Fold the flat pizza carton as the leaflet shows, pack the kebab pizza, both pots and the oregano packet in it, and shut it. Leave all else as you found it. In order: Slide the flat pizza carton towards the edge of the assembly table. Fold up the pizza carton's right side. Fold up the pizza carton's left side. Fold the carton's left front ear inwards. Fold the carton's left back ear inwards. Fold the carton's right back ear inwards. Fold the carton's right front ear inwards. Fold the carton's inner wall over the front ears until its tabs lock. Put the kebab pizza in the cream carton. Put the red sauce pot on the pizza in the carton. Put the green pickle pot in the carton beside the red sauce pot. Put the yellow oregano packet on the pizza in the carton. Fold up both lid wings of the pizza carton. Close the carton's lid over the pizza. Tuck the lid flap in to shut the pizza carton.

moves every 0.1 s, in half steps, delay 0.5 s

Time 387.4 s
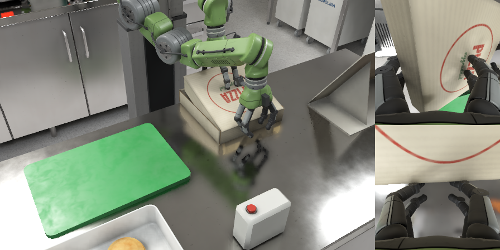C539 R557685471510599495586493550048t519468647i518532647m482532646r482468646e495644523 L534675521512597478548474416120t518568646i518432646m482432646r482569646e534647604

Li500501501m500502501
Li500500501m500501500
L500504500503500501500i500500501
L500508500508500504500i500500499m500501500r500498500
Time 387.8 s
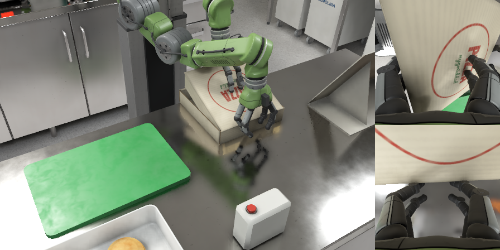C539 R557685471510599495586493550048t519468647i518532647m482532646r482468646e495644523 L536675517511597480549477416116t518569646i518437648m482436648r482569646e534646600

L502514499513500506500t500498500m500500499
L501516497516500509500i500501500
L501516497516500509500m500501500
L500518500518500511500i500502501m500502501r500498501
L501518502518500511500
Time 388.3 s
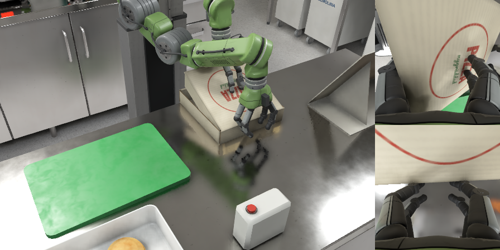C539 R557685471510599496586493550048t518468646i518532647m482532646r482468646e495644523 L536675517511597480548477415119t518568647i518434648m482435648r482569647e534646599

Rt500500501 L500516500518500511500t500498501i500505501
Ri500499499 L499516503518500511500m500506502
L496510508t500498501i500507502r500498501
Rt501500500 L493506515i500508503m500508503r500497502
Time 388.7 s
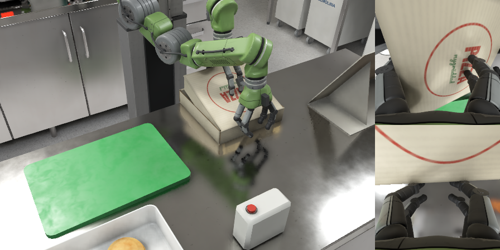C539 R557685471510599495586493550048t518468646i518532647m482532646r482468646e495644523 L536677517507599488549486414122t518568646i518430646m482431646r482569646e535643596

Ri500499500 L488506521i500508503m500508503e501502510
R498500505500500500500e500502500 L486506526503500503500t500499502i500503502m500503502r500498502e499512511
R497498503 L487510524497500499500i500499501m500499501
L489514518492500496500i500495499m500495499
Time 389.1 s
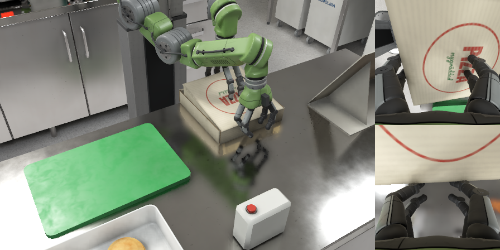C539 R557685471510599495586493550048t518468647i518532646m482532646r482468646e495644523 L536679518502600497550496413124t518569646i518428645m482428645r482569646e535640593

L493512511494500496500t500499501i500496499
Li500497499m500497499r500499501
Ri500501500 Li500498499m500498499
Rt499500499
